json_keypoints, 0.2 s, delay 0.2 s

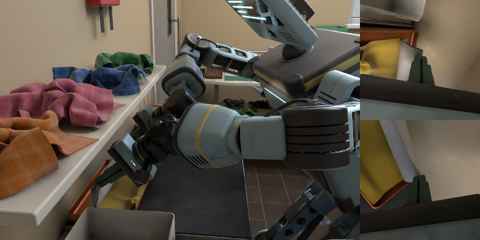R 620 16 100, 78 -19 -60, 58 -15 80, 2. L 671 224 98, 78 -19 -59, 58 -14 80, 2. Base. Camera 561 925 498, -10 -93 -34, -99 11 -1
{"right": {"points": [526.4, 39.1, 172.0, 613.5, 17.4, 91.6, 626.2, 14.2, 109.3]}, "left": {"points": [577.3, 247.4, 169.6, 677.5, 222.9, 107.2, 664.8, 225.9, 89.5]}, "base": [0.0, 0.0, 0.000]}

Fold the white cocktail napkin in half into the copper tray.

{"right": {"points": [508.4, 42.7, 153.4, 591.6, 22.5, 68.8, 604.0, 19.3, 84.1]}, "left": {"points": [559.0, 252.3, 151.5, 654.5, 228.8, 82.1, 642.0, 231.8, 66.8]}, "base": [0.0, -0.2, 0.000]}
